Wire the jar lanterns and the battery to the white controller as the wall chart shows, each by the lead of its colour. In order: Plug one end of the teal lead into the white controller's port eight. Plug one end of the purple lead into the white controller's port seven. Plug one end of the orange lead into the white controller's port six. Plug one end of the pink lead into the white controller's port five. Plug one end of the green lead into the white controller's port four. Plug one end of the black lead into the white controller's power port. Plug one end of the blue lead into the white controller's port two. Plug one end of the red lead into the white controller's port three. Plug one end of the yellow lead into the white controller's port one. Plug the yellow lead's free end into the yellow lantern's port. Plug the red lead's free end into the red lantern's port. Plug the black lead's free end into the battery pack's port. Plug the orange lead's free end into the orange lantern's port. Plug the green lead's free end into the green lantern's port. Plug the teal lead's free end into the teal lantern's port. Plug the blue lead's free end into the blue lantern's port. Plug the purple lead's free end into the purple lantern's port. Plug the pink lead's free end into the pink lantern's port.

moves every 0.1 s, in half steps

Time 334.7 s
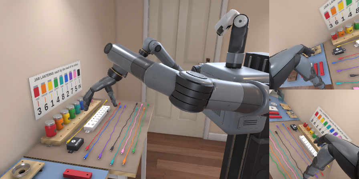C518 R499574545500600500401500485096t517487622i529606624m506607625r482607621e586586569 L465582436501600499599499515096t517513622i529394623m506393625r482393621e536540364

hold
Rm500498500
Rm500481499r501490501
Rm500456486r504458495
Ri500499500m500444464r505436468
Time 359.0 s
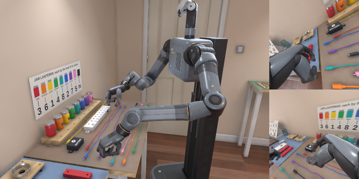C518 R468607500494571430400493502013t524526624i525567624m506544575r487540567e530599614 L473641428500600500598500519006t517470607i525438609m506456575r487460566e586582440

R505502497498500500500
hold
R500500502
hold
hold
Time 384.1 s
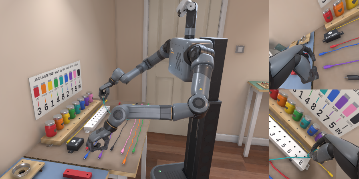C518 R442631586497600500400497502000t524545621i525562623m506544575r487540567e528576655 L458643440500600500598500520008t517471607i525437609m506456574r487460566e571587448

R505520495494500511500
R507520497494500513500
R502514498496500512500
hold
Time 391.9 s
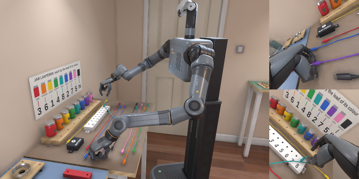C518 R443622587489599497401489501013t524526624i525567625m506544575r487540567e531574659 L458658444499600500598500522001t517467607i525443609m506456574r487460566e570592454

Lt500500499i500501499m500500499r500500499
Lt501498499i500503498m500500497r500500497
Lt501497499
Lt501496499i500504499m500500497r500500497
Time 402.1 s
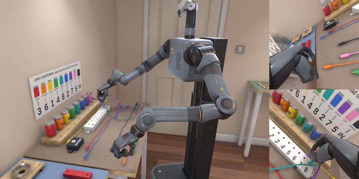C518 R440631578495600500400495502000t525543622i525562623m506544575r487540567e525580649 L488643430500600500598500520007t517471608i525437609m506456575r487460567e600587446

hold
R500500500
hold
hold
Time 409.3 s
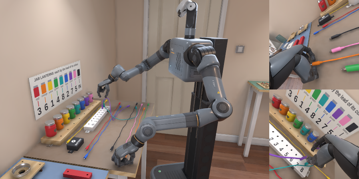C518 R441622579493600501400493502013t524526624i525566625m506544575r487540566e525578650 L489658434499600500598501519006t518470607i525437609m506456575r487460567e599593452

hold
Li500505500
Lt500503500i500500501
Lt500501500i500501499m500500499r500500499
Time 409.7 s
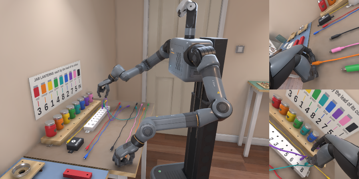C518 R441622579493600501400493502013t524526624i525566625m506544575r487540566e525578650 L488658434499600500598501519001t517467607i525443609m506456575r487460567e599593452

Lt501498499i500503498m500500497r500500497
hold
Lt500496499m500500497r500500497
Li500503499m500500497r500500497
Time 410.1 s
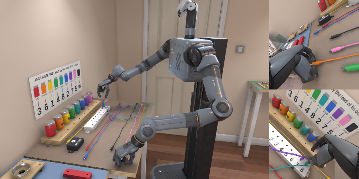C518 R441622579493600501400493502013t524526624i525566625m506544575r487540566e525578650 L489658434499600500598500519001t518467606i525443608m506456572r487460564e599593452

Lm500500497r500500497
Lm500500497r500500497
Li500504499m500500497r500500497
hold
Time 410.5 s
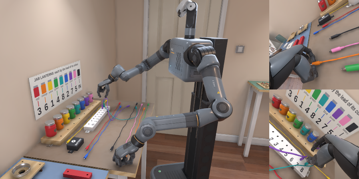C518 R441622579493600501400493502013t524526624i525566625m506544575r487540566e525578650 L489658434499600500598500519000t517467606i525444608m506456568r487460560e599593452

Lt501497500m500500497r500499497
hold
hold
R507494479494500501500e498500498 L500484502t501495499i500504498m500499498r500499499
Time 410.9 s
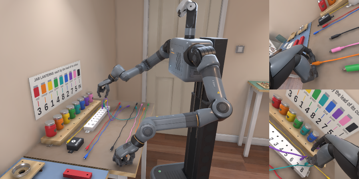C518 R441622579493600501400493502013t524526624i525566625m506544575r487540566e525578650 L489658434499600500598501519000t517467607i525444608m506456565r487459557e599593452

R517486454486498500500 L499464504t501493498i499506497r500498499
R524478433478498501500 L496438512
R532476420472498500500 L494424525t501492497i499507497m500500499
R535476410470498500500 L487418547
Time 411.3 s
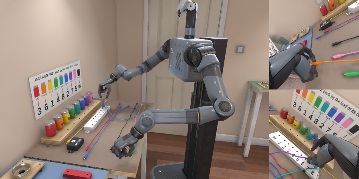C518 R445618565493599486400493501013t524526624i525566625m506544575r487540566e525581647 L488646437499600500598500519000t517466607i525444608m506455564r486457556e601591450

R534476406467498501500e503528468 L479422564504500499500
R534478404467498501500e503528466 L473436573518496499500t502493497
R534480402467498501500e506532460 L473452575531492496500
R534482402467498501500e508534457 L473466577537490495500
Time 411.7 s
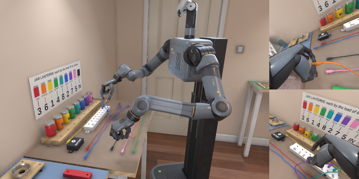C518 R453613544492593463400493502013t524526624i525566625m506544575r487540566e526588639 L483632452500599512597497522000t516466607i525444609m506455563r486457556e596592450

R536484402467498501500e513534453 L472474581537490497500
R536488402468498499500e515536450 L472482583537490497500
R536492404466498499500e519536448 L472486585537490497500
R535498408467498501500e523534449 L472492583537488497500
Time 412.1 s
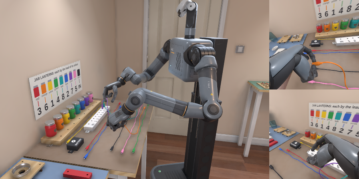C518 R461610522493581442400493502013t524526624i525566625m506544575r487540566e529595628 L476627471501592539595488528000t516466607i525444609m506455563r486457556e588597456

R532504414471498502500 L472494583537488497500
R528518429480498501500 L472498583537490497500
R521526449488498500500 L475502577533492497500
R514532474 L479500564527492498500
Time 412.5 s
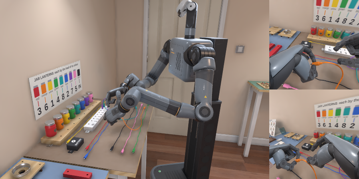C518 R467613506494571430400493502013t524526624i525566625m506544575r487540566e534601618 L470626489499579561593478531000t516466607i525444609m506455563r486457556e583601464

R507532493 L483502550522494499500
R502522502 L489502533514496500500
R500510502 L495500520508496501500
R500504502
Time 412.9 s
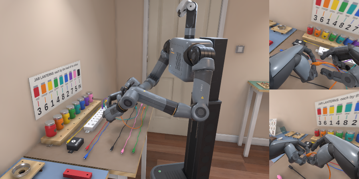C518 R468617505494571429400493501013t524526624i525566625m506544575r487540566e536602618 L468626497497572570591474531000t516466607i525444609m506455563r486457556e581604469

hold
hold
hold
hold
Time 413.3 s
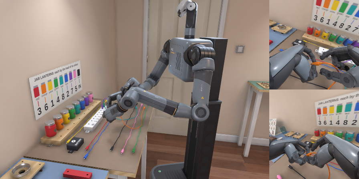C518 R468618505494571429400493502013t524526624i525566625m506544575r487540566e536602618 L468626498496571570591474532000t516466607i525444609m506455563r486457556e581604469

R501506496495504503500
R501512490491506507500
hold
R503502496
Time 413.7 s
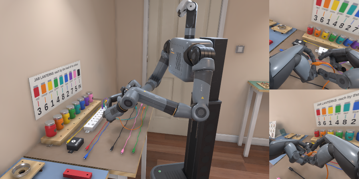C518 R468619504490568427401490505013t524526624i525566625m506544575r487540566e539604616 L468626497496571570591474532000t516466607i525444609m506455563r486457556e581604469

hold
hold
R500500500t500501500i500499500
Rt499507500i499494499
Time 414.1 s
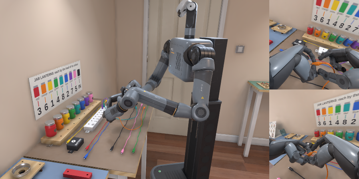C518 R468619504490567427401490505012t524526624i525566625m506544575r487540566e539604616 L468626497496571570591474532000t516465607i525444609m506455563r486457556e581604469

Rt500510499
Rt500510498i499494498
Rt501511497i499494498 Lt503493497i499508496
Rt501510498i499494498
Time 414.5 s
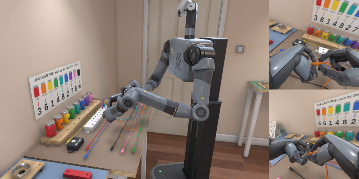C518 R468619504490567427401490505000t524537622i525559623m506544575r487540566e539604616 L468626498496571570591474532000t516466607i525445609m506455563r486457556e581604469

Rt501508498i500494498
Rt501508498
Rt501510497
hold
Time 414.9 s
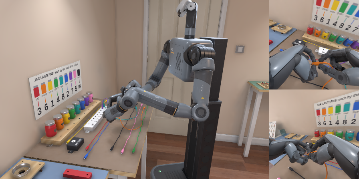C518 R468619504490567427401490505000t524540622i525559623m506544575r487540566e539604616 L468626497496571570591474532000t517466607i525445609m506455563r486457556e581604469

hold
Rt501508497i500493497
hold
Lt502496498i500505497
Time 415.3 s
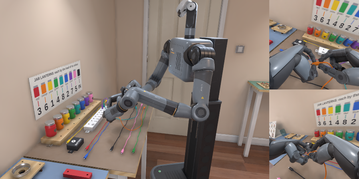C518 R468619504490567427401490504000t524541622i525560623m506544575r487540566e539604616 L468626497496571570591474532000t517466607i525445609m506455563r486457556e581604469

Lt500499500i500501500
Lt500501500i500499500
Lt500501500i500499500
Lt500502499i500498499
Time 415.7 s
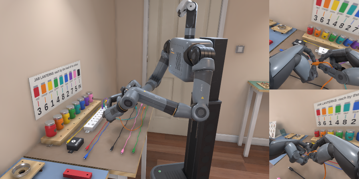C518 R468619504490567427401490504000t524541622i525560623m506544575r487540566e539604616 L468626497496571570591474532001t517467607i525443610m506455563r486457556e581604469

Lt500503500i500498500
Lt500506501i500493499m500501503r500501503
Lt501503501i501493500m500500506r500502506
Lt501501500i501495499m500500506r500503506
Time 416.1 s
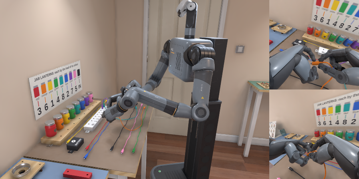C518 R468619504490567427401490505000t524541622i525560623m506544575r487540566e539604616 L468626498496571570591474532008t517472608i525437609m506456566r487458559e581604469

Li500499500m500500506r500502506
Li500501500m500500505r500501505
Lm500501505
hold
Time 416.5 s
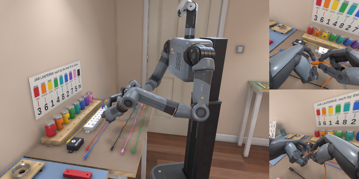C518 R468619504490567427401490505000t524541622i525560623m506544575r487540566e539604616 L468626498496571570591474532008t517471607i525436609m506456573r487460566e581604469

hold
L501498494
L501494480
L503490462498502500500
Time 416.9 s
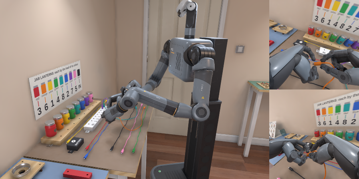C518 R468619504490567427401490505000t524541622i525560623m506544575r487540566e539604616 L468625495496571570591474531008t517471607i525436609m506457575r487460566e581603468

L508488447494502499500
R497496506502500500500e491494507 L511488435488504500500
R491486519508500499500e479488517 L514490431477508503500
R482476538514500498500e470482526 L518494432469510502500
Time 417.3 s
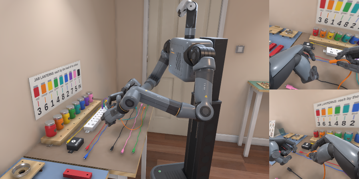C518 R466617506490570430401490504000t524541622i525560623m506544575r487540566e537603618 L471624480498579561593478531008t517471607i525436609m506457575r487460566e583600461

R473472559523502497500e465476535 L520500432467508501500
R467472576529502498500e459468545 L521504434467508503500
R461478589533500497500e459462549 L525510437467510503500
R456486595535500497500e463460549 L527516439467510501500
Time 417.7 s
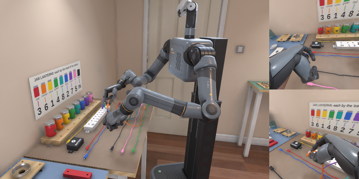C518 R459612524491584446400491503000t524541622i525560623m506544575r487540566e530596627 L476626465500592540595487528008t517471607i525436609m506457575r487460566e587596455

R456492597537502497500e465458546 L529524439465510501500
R456498597537502497500 L528532445465510501500
R456504597537502497500 L527540451467510501500
R457510593535502497500 L524544459469510504500
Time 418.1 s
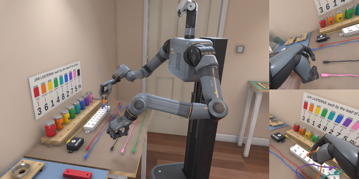C518 R449613546492595470400492503000t524541622i525560623m506544575r487540566e524588636 L482633453501599516597495523008t517471607i525436609m506457575r487460566e594593451

R459522593535502497500 L518548470473508502500
R459530589535502497500e484466528 L512546484478506501500
R465538578533500497500 L505534495484504502500
R469544564527500498500 L502522498490502503500
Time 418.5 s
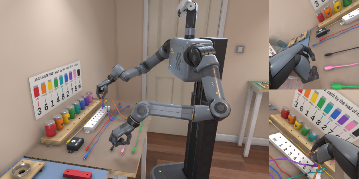C518 R441620564494600494400494501000t524541622i525560623m506544575r487540566e521582642 L484642449501600501598499519008t517471607i525436609m506457575r487460566e597593452

R479548546516502498500 L500510500
R488544529508502499500
R496538516
R499528508
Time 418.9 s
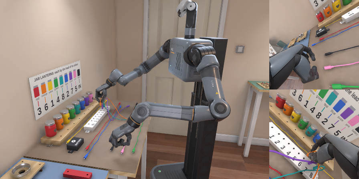C518 R438629570495600500400495502000t524541622i525560623m506544575r487540566e522582642 L484643449500600500598500519008t517471607i525436609m506457575r487460566e598594453

R500516502
hold
hold
R500500500
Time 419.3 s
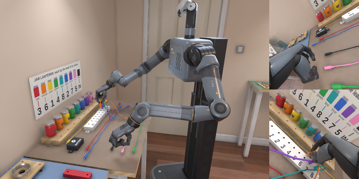C518 R438631570495600500400495502000t524541622i525560623m506544575r487540566e522583642 L484643449500600500598500519008t517471607i525436609m506457575r487460566e598594453

hold
hold
hold
R502508498502498498500
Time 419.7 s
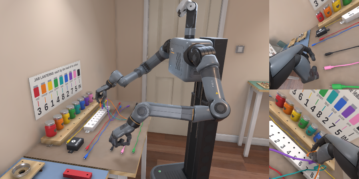C518 R438631570495600500400495502000t524541622i525560623m506544575r487540566e522583642 L484642449500600500598500519008t517471607i525436609m506457575r487460566e598594453

R505514497504498499500
R503516496504500499500
R501514496502500498500
R498512500502500498500
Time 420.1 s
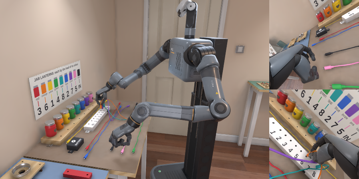C518 R439634570496600502400496501000t524541622i525560623m506544575r487540566e522584641 L484642449500600500598500519008t517471607i525436609m506457575r487460566e598594453

R495510503
R495508503
R498506502
R498506502
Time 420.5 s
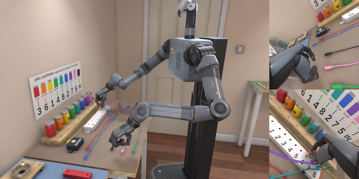C518 R438636570497600503400496501000t524541622i525560623m506544575r487540566e522584640 L484642449500600500598500519008t517471607i525436609m506457575r487460566e598594453

R497508504
R499510504
R502512502
R502514500
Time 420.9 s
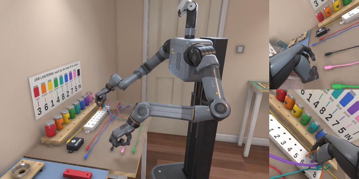C518 R438637571496600503400496501000t524542622i525560623m506544575r487540566e522584640 L484642449500600500598500519008t517471607i525436609m506457575r487460566e598594453

R502516500
hold
hold
hold
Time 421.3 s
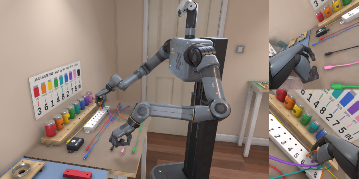C518 R438638571496600503400496501000t524542622i525560623m506544575r487540566e522585640 L484642449500600500598500519008t517471607i525436609m506457575r487460566e598594453

R504512503
R506514503
R506520503
R504524503
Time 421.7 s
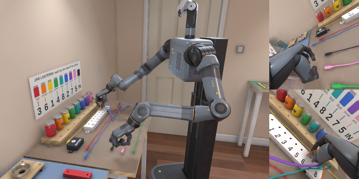C518 R438638571495600502400495501000t524542622i525560623m506544575r487540566e522585640 L484642449500600500598500519008t517471607i525436609m506457575r487460566e597594453

R504526503
R503528505
R502522502
R501520504
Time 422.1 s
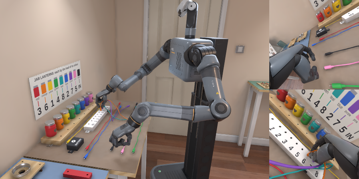C518 R438639570495600502400495501000t524542622i525560623m506544575r487540566e523585640 L484642449500600500598500519008t517471607i525436609m506457575r487460566e598594453

R501510504e497494504
R501502504
R501500504
hold
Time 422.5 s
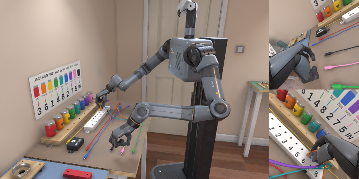C518 R438639571496600503400496501000t525542622i525560623m506544575r487540566e522584640 L484643449500600500598500519008t517471607i525436609m506457575r487460566e598594453

hold
hold
Rt498490502i500503500
Rt501493501
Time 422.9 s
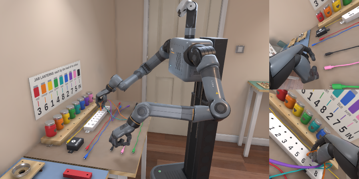C518 R439639571496600503400496501000t524539622i525561623m506544575r487540566e522584640 L484642449500600500598500519008t517471607i525436609m506457575r487460566e598594453

Rt502492501
Rt501493501i500503500
Rt499493501i500503500
Rt498493501
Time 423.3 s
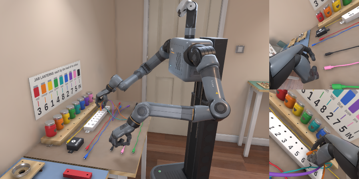C518 R439639571497600503400496501008t525530624i525565623m506544575r487540566e522584640 L484642449500600500598500519008t517471607i525436609m506457575r487460566e597594453

Rt498493500i500504500
Rt499495500i500502501
Rt500498500i500499501
hold
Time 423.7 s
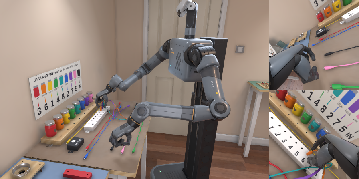C518 R439639571497600503400496501014t524525624i525567624m506544575r487540566e522584640 L484642449500600500598500519008t517471607i525436609m506457575r487460566e597594453

Ri500499500
Ri500501501
Ri500501501
R500496500 L502506502
R500480500 L505522511
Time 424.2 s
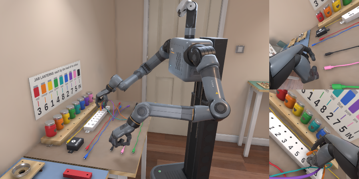C518 R439639571497600503400496501014t524525624i525567625m506544575r487540566e522584640 L484643449500600500598500519008t517471607i525436609m506457575r487460566e598594453

R500462500 L505538519
R500444500 L505544521
R500434500 L505542519
R500438500 L505536511
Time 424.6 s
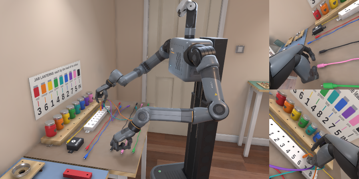C518 R439628571496600503400496501014t524525624i525567625m506544575r487540566e521582642 L485651453500600500598500519008t517471607i525436609m506457575r487460566e598596457

R498452500 L503528505
R500476500 L500520500
L500516500
L500512500
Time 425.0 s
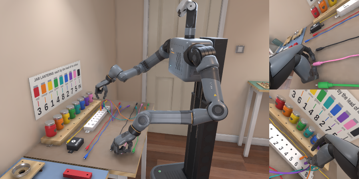C518 R439622571496600503400496501014t524525624i525567625m506544575r487540566e520580643 L485656454500600500598500519008t517471607i525436609m506457575r487460566e598598458

L500510500
L500508500
L500506500
hold
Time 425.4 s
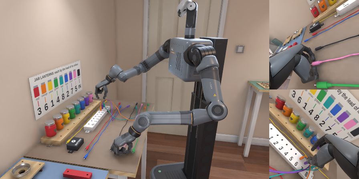C518 R439622571496600503400496501014t524525624i525567625m506544575r487540566e520580643 L485658454500600500598500519007t517471607i525437609m506457575r487460566e598598459

Li500501500
Lt500497499i500503499m500500499r500500499
Lt501495499i500506498m500500497r500500497
hold
Lt500496499m500500497r500500497
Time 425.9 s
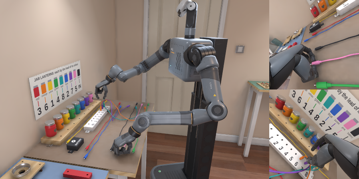C518 R439622571496600503400496501014t524525624i525567625m506544575r487540566e520580643 L485658454500600500598500519001t518467606i525442607m506456572r487460564e598598459

Lt500498500m500500497r500500497
Li500501500m500500497
Li500502500m500500497r500500497
Lt500498500m500500497r500500497
